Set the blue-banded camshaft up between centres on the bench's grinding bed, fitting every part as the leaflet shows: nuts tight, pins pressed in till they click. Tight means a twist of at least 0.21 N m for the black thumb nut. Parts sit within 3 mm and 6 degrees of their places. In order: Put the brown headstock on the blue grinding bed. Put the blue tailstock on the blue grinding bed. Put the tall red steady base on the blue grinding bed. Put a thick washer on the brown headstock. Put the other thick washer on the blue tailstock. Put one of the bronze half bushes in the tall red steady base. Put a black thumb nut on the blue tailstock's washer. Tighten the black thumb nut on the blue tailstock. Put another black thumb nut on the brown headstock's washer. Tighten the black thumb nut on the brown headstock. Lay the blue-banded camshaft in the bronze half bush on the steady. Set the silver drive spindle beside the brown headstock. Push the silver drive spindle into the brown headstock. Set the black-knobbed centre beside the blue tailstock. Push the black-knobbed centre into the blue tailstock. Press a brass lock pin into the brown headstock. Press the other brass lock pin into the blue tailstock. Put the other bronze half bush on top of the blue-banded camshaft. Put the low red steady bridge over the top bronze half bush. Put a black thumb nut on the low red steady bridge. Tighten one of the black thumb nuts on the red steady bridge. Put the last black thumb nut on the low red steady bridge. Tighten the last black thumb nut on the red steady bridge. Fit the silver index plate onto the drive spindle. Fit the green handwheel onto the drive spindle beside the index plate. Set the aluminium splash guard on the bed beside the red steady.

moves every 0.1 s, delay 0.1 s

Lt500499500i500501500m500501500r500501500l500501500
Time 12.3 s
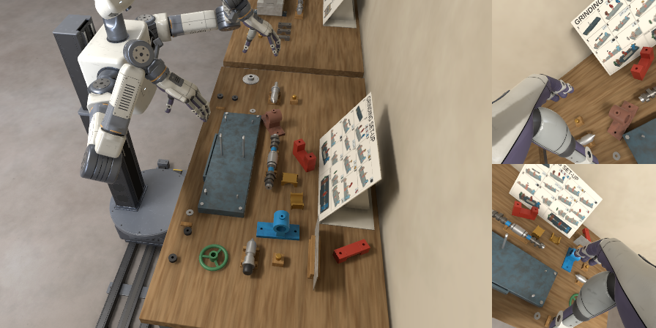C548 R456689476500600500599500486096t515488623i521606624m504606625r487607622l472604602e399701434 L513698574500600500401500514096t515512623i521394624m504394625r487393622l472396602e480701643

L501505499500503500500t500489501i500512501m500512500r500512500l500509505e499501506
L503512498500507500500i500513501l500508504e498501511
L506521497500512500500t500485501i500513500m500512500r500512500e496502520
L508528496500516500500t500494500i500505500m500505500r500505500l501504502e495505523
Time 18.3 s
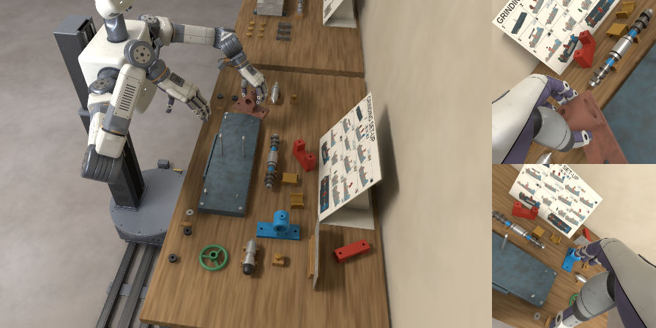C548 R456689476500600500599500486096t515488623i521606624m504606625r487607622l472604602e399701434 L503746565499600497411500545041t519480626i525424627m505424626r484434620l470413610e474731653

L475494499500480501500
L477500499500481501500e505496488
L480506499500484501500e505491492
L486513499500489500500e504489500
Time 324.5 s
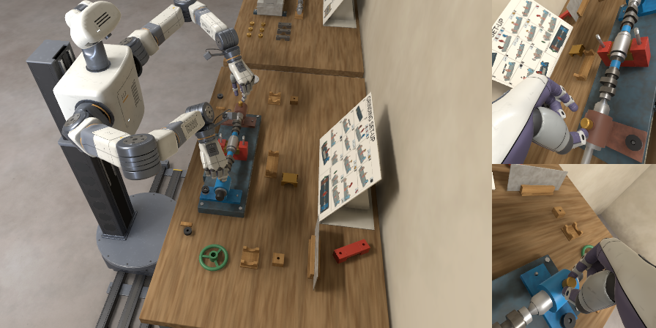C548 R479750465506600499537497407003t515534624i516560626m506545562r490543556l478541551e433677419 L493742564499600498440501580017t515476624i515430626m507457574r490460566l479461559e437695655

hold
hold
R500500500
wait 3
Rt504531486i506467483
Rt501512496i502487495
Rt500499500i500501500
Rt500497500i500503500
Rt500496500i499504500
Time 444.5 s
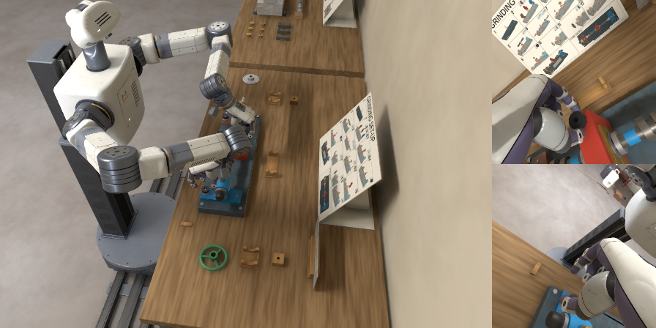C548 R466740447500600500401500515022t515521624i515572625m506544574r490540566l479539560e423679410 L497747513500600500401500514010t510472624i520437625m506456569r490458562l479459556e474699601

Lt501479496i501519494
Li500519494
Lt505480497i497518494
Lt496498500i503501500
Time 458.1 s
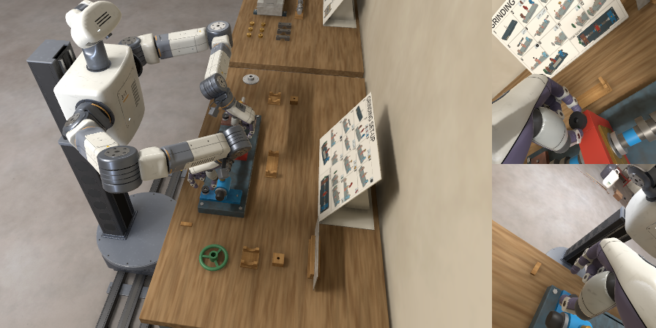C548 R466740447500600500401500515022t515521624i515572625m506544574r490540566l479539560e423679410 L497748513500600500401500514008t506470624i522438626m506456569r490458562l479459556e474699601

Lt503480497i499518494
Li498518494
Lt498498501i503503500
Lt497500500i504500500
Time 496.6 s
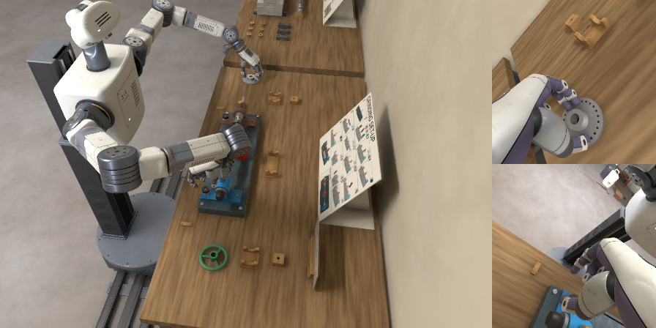C548 R466740447500600500401500515022t515521624i515572625m506544574r490540566l479539560e423679410 L505781652500600500408500539040t515481624i524425625m506426625r490460566l479461560e406708669

Lt500496500i500504500m500505500
Lt500496500
Lt500496500i500504500m500505500
Lt500496500i500504500m500505500
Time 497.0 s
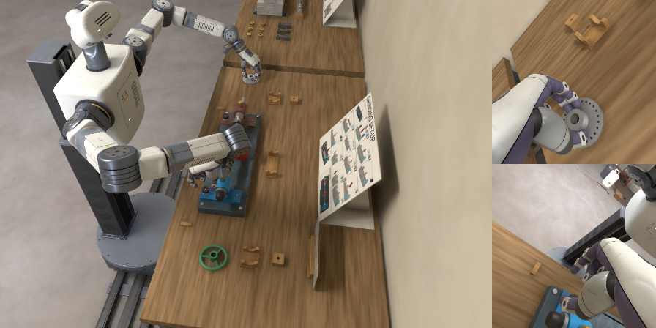C548 R466740447500600500401500515022t515521624i515572625m506544574r490540566l479539560e423679410 L505781652500600500408500539030t515475624i523430625m506431625r490460566l479461560e406708669

Lt500496500m501500500
Lt500501500i500504501
hold
Lt500492498i500502499m500506498r500500499l500500499
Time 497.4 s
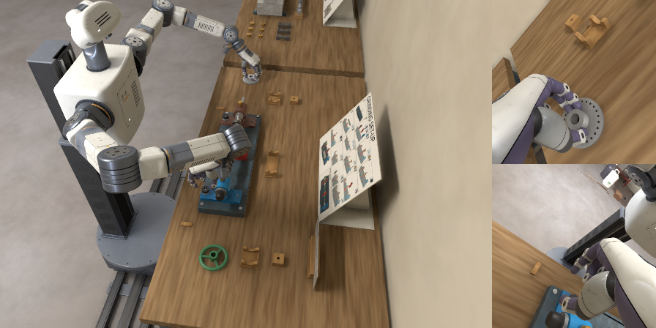C548 R466740447500600500401500515022t515521624i515572625m506544574r490540566l479539560e423679410 L505781652500600500408500539028t515475625i524433626m507431626r490460566l479461560e406708669

Lt501484496i499505497m499509497r500500497l500500497
Lt501485497m499508498l501500497
Lt501485496i499506498r500500497
Li499506499m500508498r500500497l501499497
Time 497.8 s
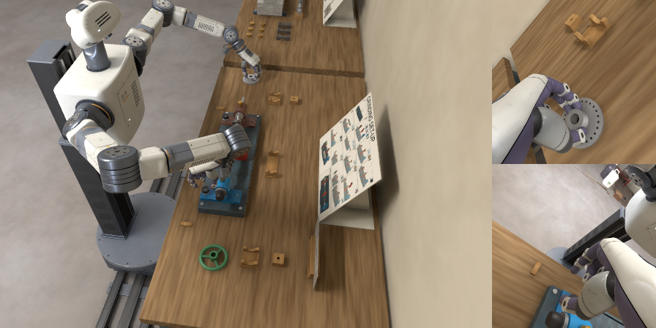C548 R466740447500600500401500515022t515521624i515572625m506544574r490540566l479539560e423679410 L505781652500600500408500539024t515473624i524434625m506432625r490460563l479461557e406708669

hold
Lr500500497
L500498500r500500497l500500498
L500488499499500501500
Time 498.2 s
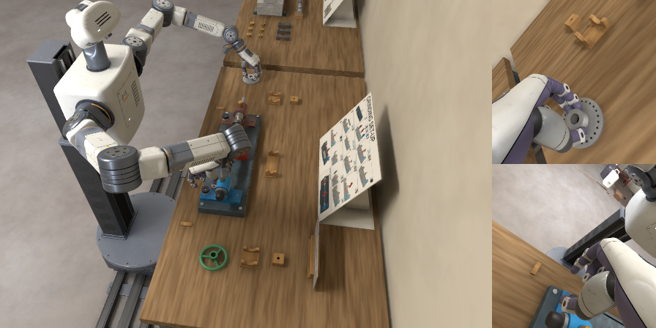C548 R466740447500600500401500515022t515521624i515572625m506544574r490540566l479539560e423679410 L505781652500600500408500539024t515472624i523434625m506432625r491460560l479460554e406708669

L500477497497499501500r500499497l500500498
L500474491492498503500t501484495i499507498m500510496l500499498
L499478485486497505500t501482495i499508498m500511496r499499498
L499487481483496507500t502480493i499509497m500512495r499499499
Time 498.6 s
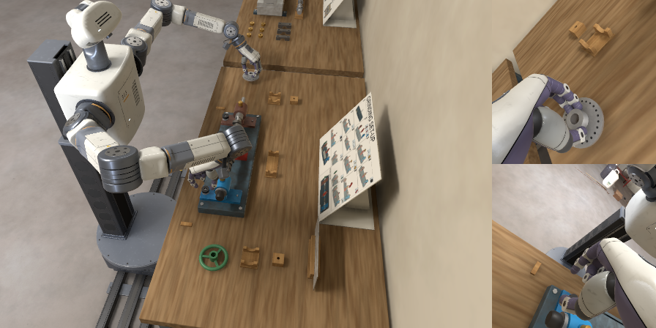C548 R466740447500600500401500515022t515521624i515572625m506544574r490540566l479539560e423679410 L504774650497600493407500537024t515472624i524434625m506432626r491459557l479459552e405708669

L499491480481495508500t502480494l500499499
L499495480481495508500r500498499
L498495480481495508500
L498495479482495508500
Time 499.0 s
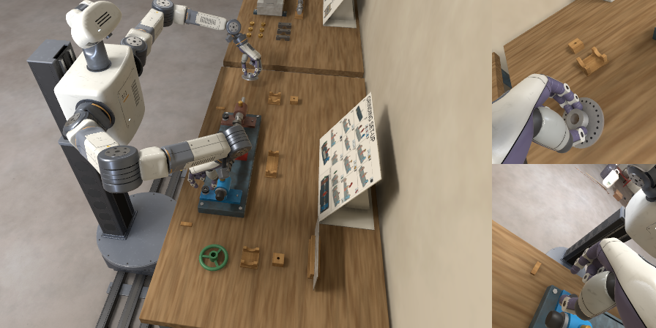C548 R466740447500600500401500515022t515521624i515572625m506544574r490540566l479539560e423679410 L504770641489594468405499531024t515472624i524434625m507432625r490457556l478458551e407708669

L498495480482495508500
L498496480481495507500
L498496481481495507500
L498497480482495507500
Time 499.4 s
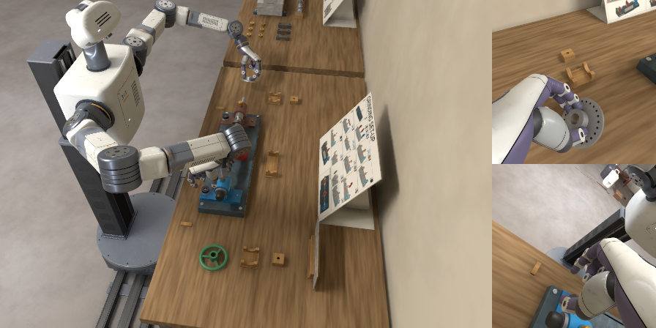C548 R466740447500600500401500515022t515521624i515572625m506544574r490540566l479539560e423679410 L503768632483582445403497526024t515472624i524435625m507432625r490457556l478458551e409709668

L497496479482496508500
L497497479481496508500
L497497480482495507500
L498497483485496506500
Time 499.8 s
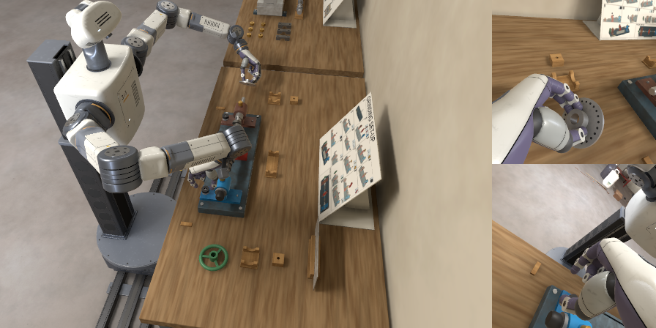C548 R466740447500600500401500515022t515521624i515572625m506544574r490540566l479539560e423679410 L502767623479563425403492521024t515472624i524435625m507432625r490457556l478458551e411711668

L498497486487497505500
L498498487488497505500
L498499488490498504500e501506499
L499499489492498503500e499509499
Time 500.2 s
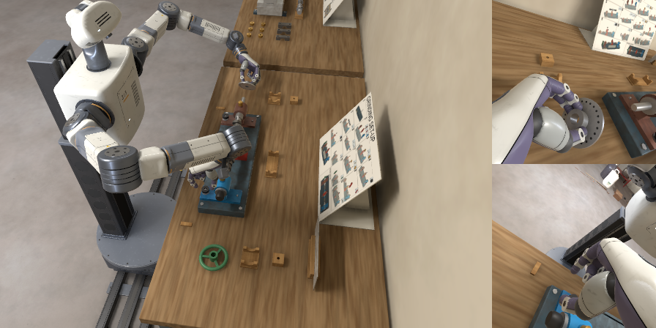C548 R466740447500600500401500515022t515521624i515572625m506544574r490540566l479539560e423679410 L501765617479548415402489518024t515472624i524435625m507432625r490457556l478458551e412712668

L499498492494498503500e497512499
L499499493494498503500e496513499
L499499493493498502500e497516499
L499498494493498502500e497513499
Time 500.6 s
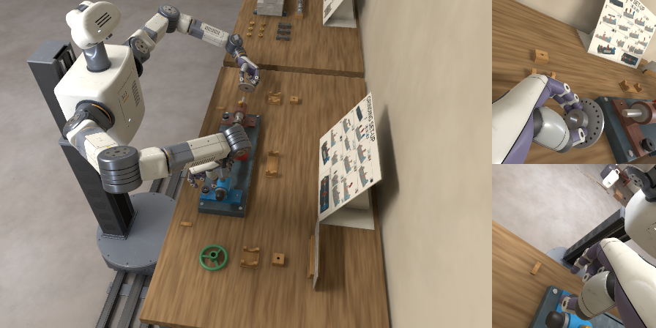C548 R466740447500600500401500515022t515521624i515572625m506544574r490540566l479539560e423678410 L501765614479539410402486517024t515472624i524435625m507432625r490457556l478458551e410717667

L498498491491498503500i499507498e495515499
L498497484487497505500e494522498
L497497479483496507500e492531496
L497497478482495508500e489533495
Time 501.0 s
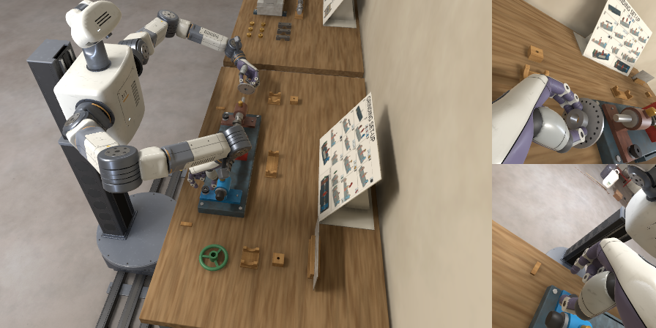C548 R466740447500600500401500515022t515521624i515572625m506544574r490540566l479539560e423679410 L500764609480525405403484516024t515472624i524435625m507432625r490457556l478458551e408725667

L496497477482495507500e488533493
L496497473483496506500e488535491
L495498471487497505500e489533490
L496499472492498503500e491527491
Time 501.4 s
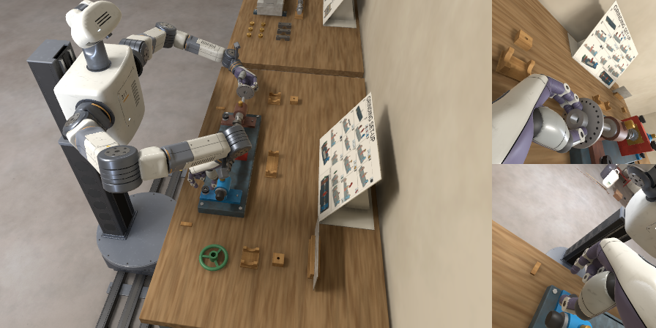C548 R466740447500600500401500515022t515521624i515572625m506544574r490540566l479539560e423679410 L499762599485500401404478514024t515472624i524435625m507432625r490457556l478458551e404738663

L497498479e494517494
Le498508497
hold
hold
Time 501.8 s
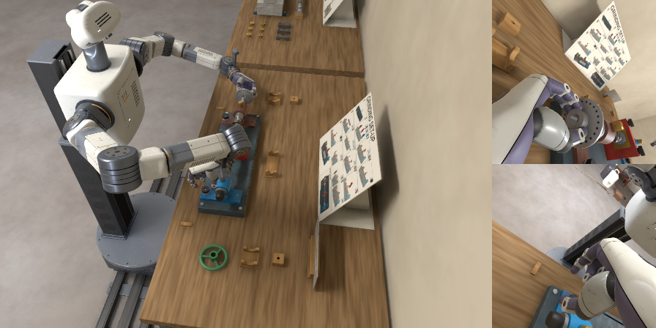C548 R466740447500600500401500515022t515521624i515572625m506544574r490540566l479539560e423679410 L498761592486496401404477514024t515472624i524435625m507432625r490457556l478458551e402743662

L500500500
hold
L499500498
L499500497501500501500e498504498
L499500496e497505498
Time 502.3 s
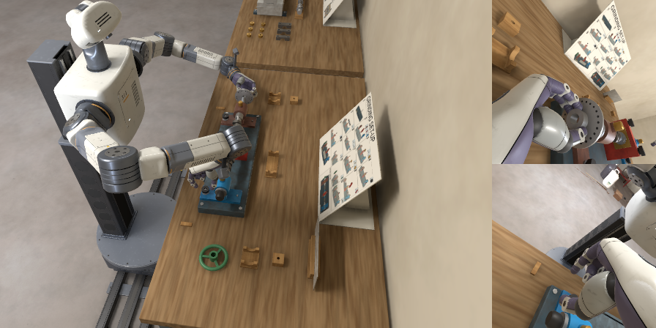C548 R466740447500600500401500515022t515521624i515572625m506544574r490540566l479539560e423679410 L498762592486496401404477514024t515472624i524435625m507432625r490457556l478458551e402743662

L499500496501499500500e497506497
L498500495e497505498
L498499495e497507497
L499499494e498507497
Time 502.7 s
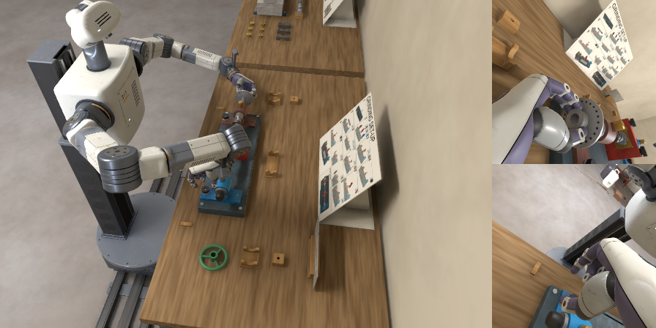C548 R466740447500600500401500515022t515521624i515572625m506544574r490540566l479539560e423679410 L497762590487497401404476513024t515472624i524435625m507432625r490457556l478458551e401745661

L499500494e499508496
L499499493e499508496
L499499494t503479493m499512495e499508496
L499499494e499507496
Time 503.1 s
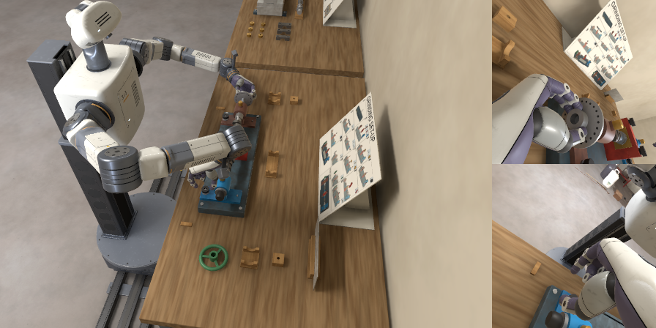C548 R466740447500600500401500515022t515521624i515572625m506544574r490540566l479539560e423679410 L497762588487497401404476513024t515472624i524435625m507432625r490457556l478458551e400748659

L499500494e499507496
L499500493e499508495
L499499493e499508495
L499499493e499507495
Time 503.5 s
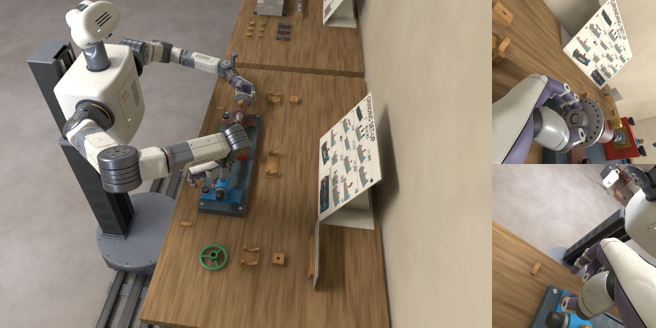C548 R466740447500600500401500515022t515521624i515572625m506544574r490540566l479539560e423679410 L496762585487497401404476513023t515472624i524434625m506433625r490457556l478458551e400751657

L499499494e500507496
L499500494
L499500494
L499500493
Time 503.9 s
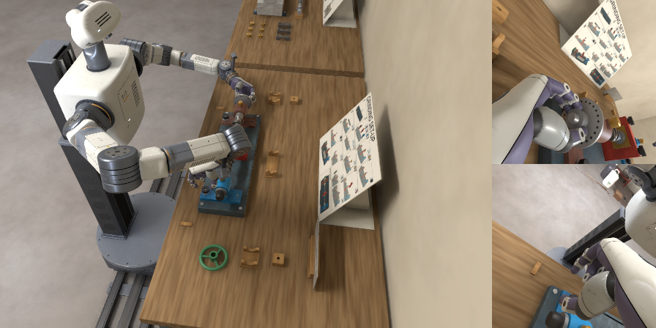C548 R466740447500600500401500515022t515521624i515572625m506544574r490540566l479539560e423679410 L496762583487497401404476513023t515472624i524434625m506433625r490457556l478458551e399753656

L499500493
L499499494
L499499494
L499500494
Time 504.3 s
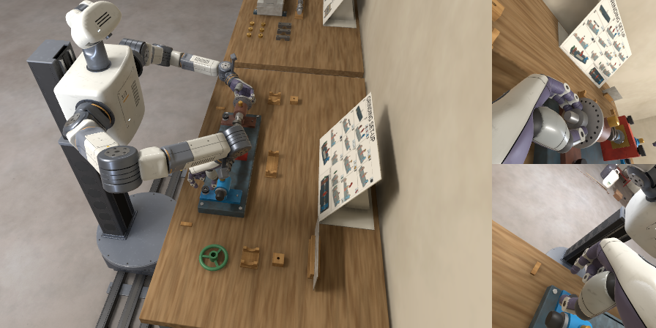C548 R466740447500600500401500515022t515521624i515572625m506544574r490540566l479539560e423679410 L496762581487497401404476513023t515472624i524434625m506432625r490457556l478458551e400754656

L499500494
L499500493
L499499494
L500499496t501479493
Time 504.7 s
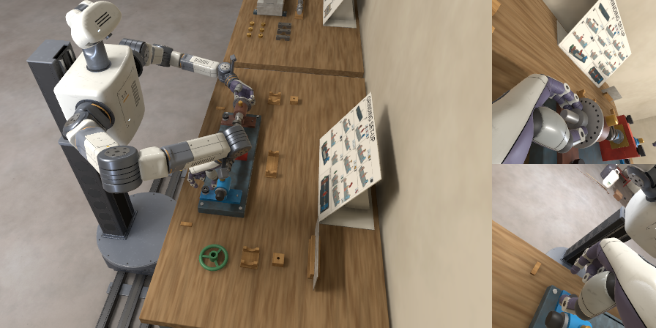C548 R466740447500600500401500515022t515521624i515572625m506544574r490540566l479539560e423679410 L495762578487497401404476513023t515472624i524434625m506433625r490457556l478458551e400754656

hold
hold
hold
L500500498t501489497i499503499m500506498
Lt501500500i500500501m500501500
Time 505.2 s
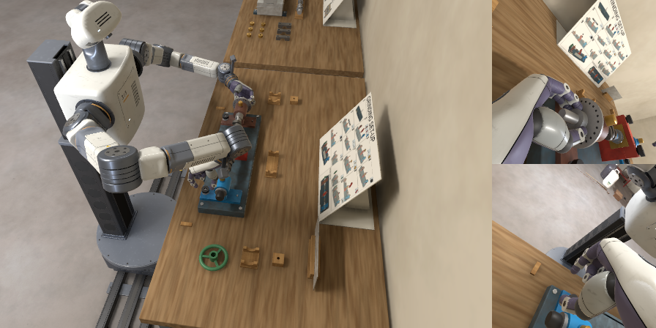C548 R466740447500600500401500515022t515521624i515572625m506544574r490540566l479539560e423679410 L496762578487497401404476513026t515473624i524433625m506432625r490457556l478458551e400754656

Lt500502500i500498500m500498500
Lt500504500i500496500m500496500
Lt500509500i500491500m500491500r500501502l500501501
Lt500511500m500491500r500503503l500502505
Lt500511500m500492500r500501505l500501504
Lt500508500m500494500r500501503l501502504
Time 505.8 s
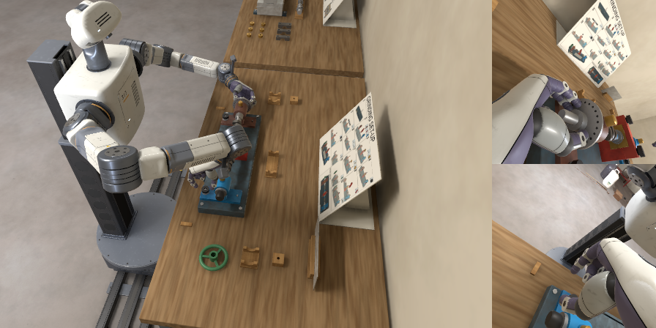C548 R466740447500600500401500515022t515521624i515572625m506544574r490540566l479539560e423679410 L496762578487497401404476513041t515481624i524425625m506423625r490459558l478460553e400754656

Lt500506501r500499505l501501504
Lm501498501r500501505l501501504
L500501505t500498501i500501500m500499501r500501505l500500503
L501501515t501488499i499504500m500504500r500501501l500499500
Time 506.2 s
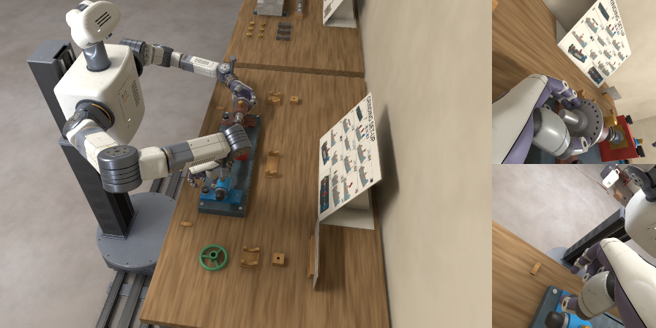C548 R466740447500600500401500515022t515521624i515572625m506544574r490540566l479539560e423679410 L496762578487497401404476513049t515486624i524424625m506419625r490459564l479461558e400754656

L502495522t501479496i499509498m500509498r500500497l500499498
L502486522t502475494i499510498m500512497r500500497l501500497
L502475516t499507501i500495501m500500501r500500502l500500501
L502466508m500496502r500500502
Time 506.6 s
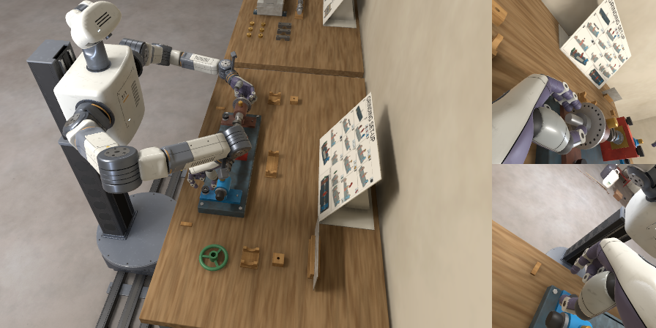C548 R466740447500600500401500515022t515521624i515572625m506544574r490540566l479539560e423679410 L496758585487497401404476513018t517464621i523434624m506429623r490460563l479461557e399751658

L500463501i501492501m500495502r500500502l500500502e502487507
L500468499r500500501l500500501
L500478500
hold
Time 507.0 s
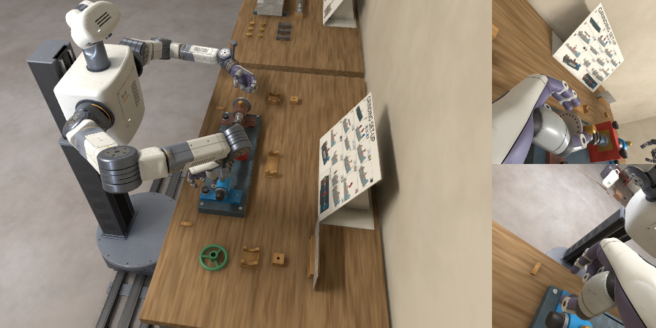C548 R466740447500600500401500515022t515521624i515572625m506544574r490540566l479539560e423679410 L496745586487497401404476513042t515482624i524424625m506424625r490460566l478461559e400746660

L500497500
L500500500
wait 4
L500500501
hold
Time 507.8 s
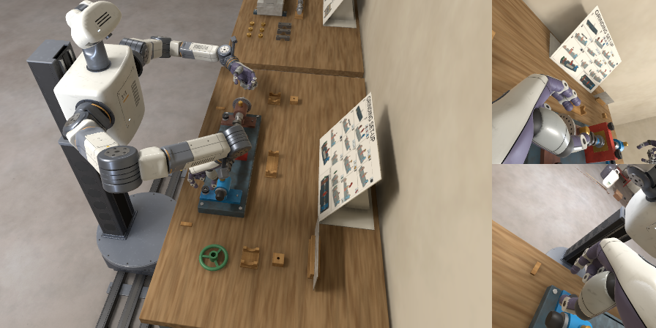C548 R466740447500600500401500515022t515521624i515572625m506544574r490540566l479539560e423679410 L497744586487497401404476513043t515482624i524424625m506424625r490460566l478461559e400746661

hold
hold
L499499493504501499500t500502500i500498500m500499500
L499497485509501498500
L498494477514502497500i500499500m500499500
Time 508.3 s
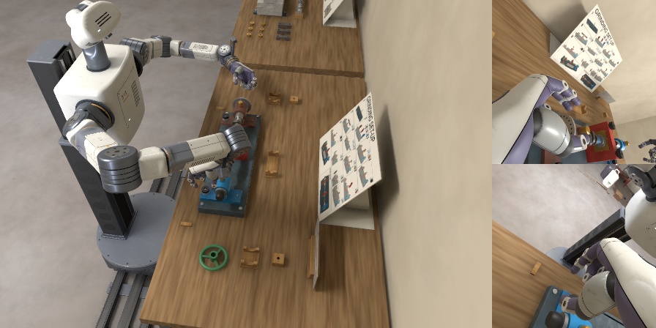C548 R466740447500600500401500515022t515521624i515572625m506544574r490540566l479539560e423679410 L496744584486502401404477513045t515483624i524423625m506423625r490460566l478461559e401743662

L497494472517502496500
L496493468519503495500
L496493467519502495500
L496493468519502495500
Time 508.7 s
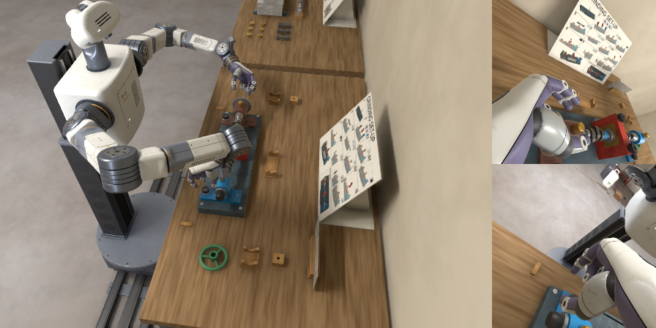C548 R466740447500600500401500515022t515521624i515572625m506544574r490540566l479539560e423679410 L495742572484527405403480511046t515484624i524423625m506423625r490460566l478461559e409729665

L496493468519502495500
L496493468520503495500
L496493466520503494500
L497494466520502494500
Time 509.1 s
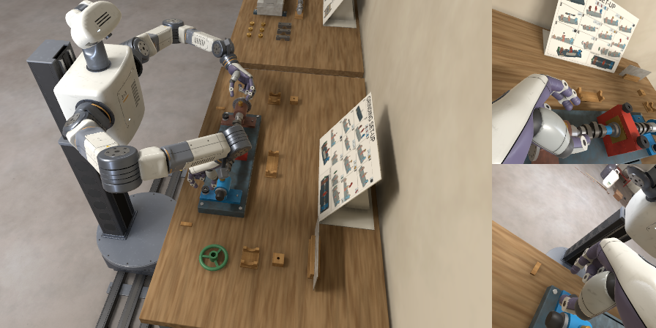C548 R466740447500600500401500515022t515521624i515572625m506544574r490540566l479539560e423679410 L493741560483551416402484510046t515484624i524423625m506423625r490460566l478461559e420729662

L497494466520502494500
L497493466520502495500
L497494466519502495500
L496494465520502495500
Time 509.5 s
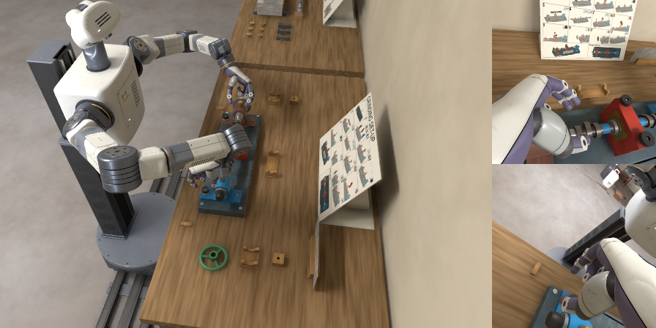C548 R466740447500600500401500515022t515521624i515572625m506544574r490540566l479539560e423679410 L492739548486572433401488509046t515484624i524423625m506423625r490460566l478461559e438735650

L496494465520503494500
L495493465520503494500
L495494465520502495500
L495495465520502495500
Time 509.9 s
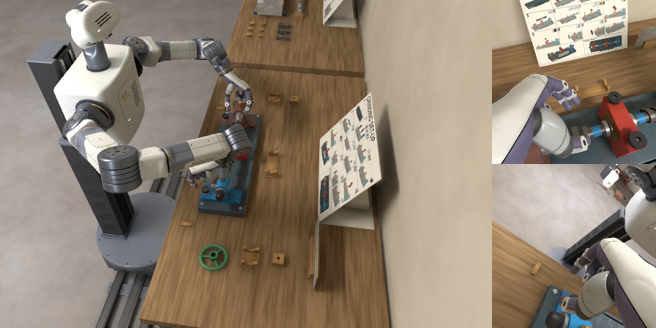C548 R466740447500600500401500515022t515521624i515572625m506544574r490540566l479539560e423679410 L490737535490589455401493509046t515484624i524423625m506423625r490460566l478461559e457733632

L496495464520503495500
L496495465520503495500
L495495464519503495500e527467447
L495496466519502495500e522459450
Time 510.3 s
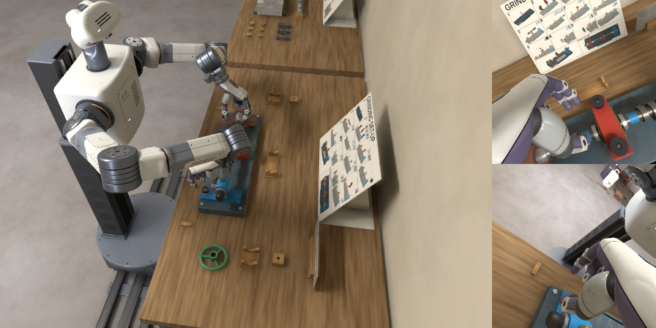C548 R466740447499600500401500515022t515521624i515572625m506544574r490540566l479539560e423679410 L489736524494597477401497512046t515484624i524423625m506423625r490460566l478461559e467726616

L496498469517502495500e516457457
L496504477513502496500e509465467
Re499499500 L498508485508501498500e505475481
L499508494504500499500e502485493
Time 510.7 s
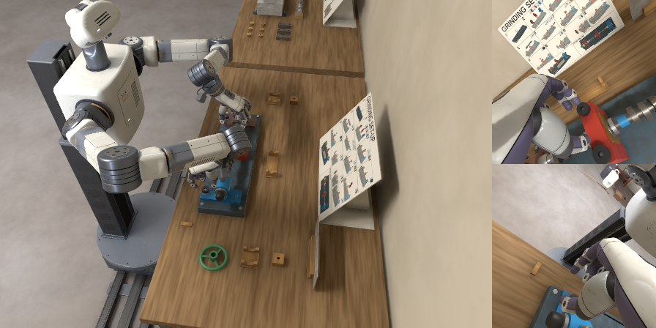C548 R466740447500600500401500515022t515521624i515572625m506544574r490540566l479539560e423677410 L488737513500600499401500514046t515484624i524423625m506423625r490460566l478461559e475709597

L500505498e501495497
Le500500500
hold
hold
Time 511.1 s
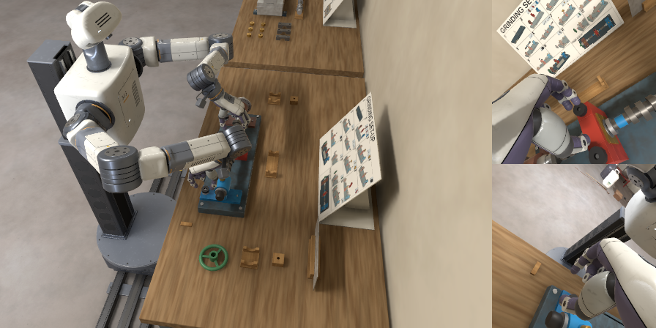C548 R466740447500600500401500515022t515521624i515572625m506544574r490540566l479539560e423679410 L488738512500600500401500514046t515484624i524423625m506423625r490460566l478461559e475708597

hold
B500498500
B500491500
B500481500
B500470500
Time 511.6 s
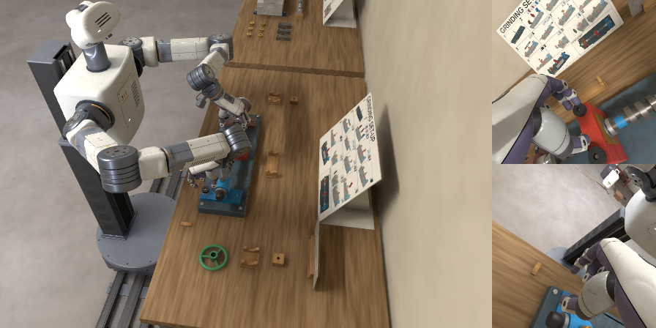C548 R466740446500600500401500515022t515521624i515572625m506544574r490540566l479539560e422679406 L488738511500600500401500514046t515484624i524423625m506423625r490460566l478461559e474708593

B500461500
B500453500
B500446499
B500439499
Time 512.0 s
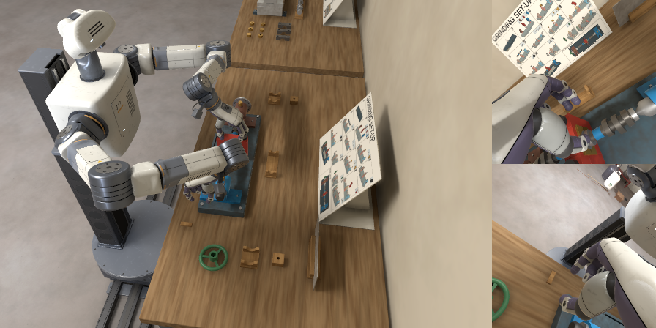C548 R464740431500600500401500515022t515521624i515572625m506544574r490540566l479539560e420679394 L486738497500600500401500514046t515484624i524423625m506423625r490460566l478461559e472708581

B500433500
B500429500
B500428500
B500428499
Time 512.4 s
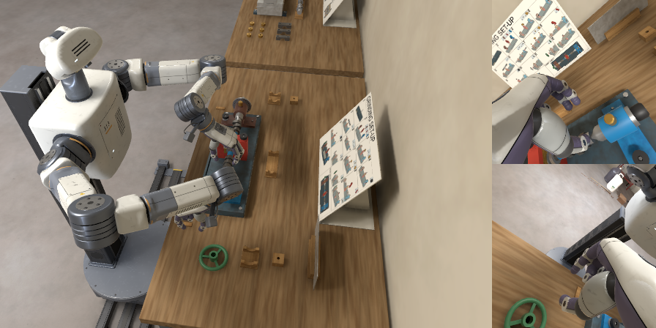C548 R459740401500600500401500515022t515521624i515572625m506544574r490540566l479539560e415679360 L481738466500600500401500514046t515484624i524423625m506423625r490460566l478461559e468708547

B500428499
B500430499
B500434500
B500439500
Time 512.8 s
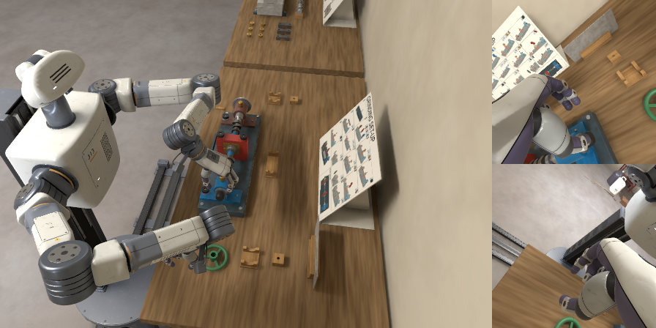C548 R455740371500600500401500515022t515521624i515572625m506544574r490540566l479539560e411679331 L477738437500600500401500514046t515484624i524423625m506423625r490460566l478461559e464708518

B500446500
B500454500
B500463500
B500472500
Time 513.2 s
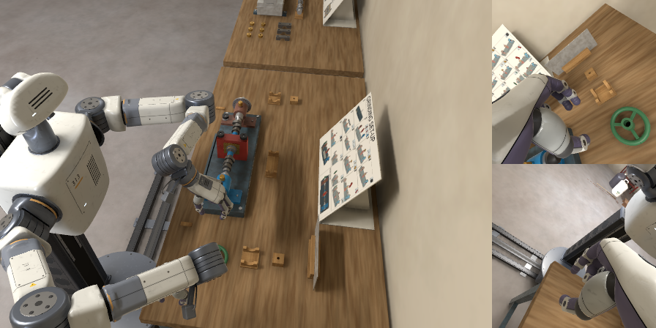C548 R452741350500600500401500515022t515521624i515572625m506544574r490540566l479539560e408679312 L474738415500600500401500514046t515484624i524423625m506423625r490460566l478461559e461708498

B500481500
hold
hold
hold
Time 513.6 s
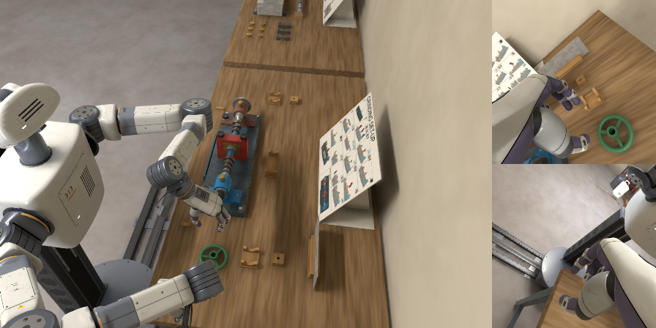C548 R451741343500600500401500515022t515521624i515572625m506544574r490540566l479539560e407679307 L473738409500600500401500514046t515484624i524423625m506423625r490460566l478461559e460708493

hold
hold
hold
L500509499e500497502
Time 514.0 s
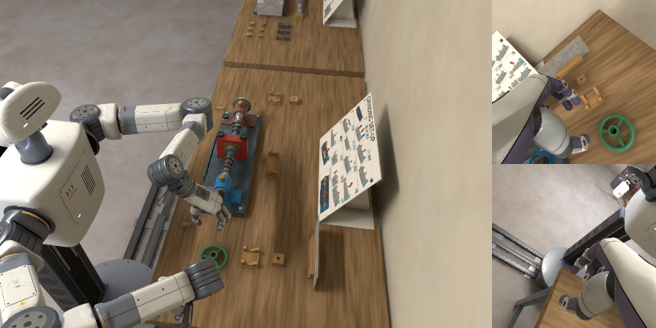C548 R451740344500600500401500515022t515521624i515572625m506544574r490540566l479539560e407679307 L473738409500600500401500514046t515484624i524423625m506423625r490460566l478461559e460708494

L500520500e500497504
L500533500e499505504
L500541498e499517501
L500547497e499524501
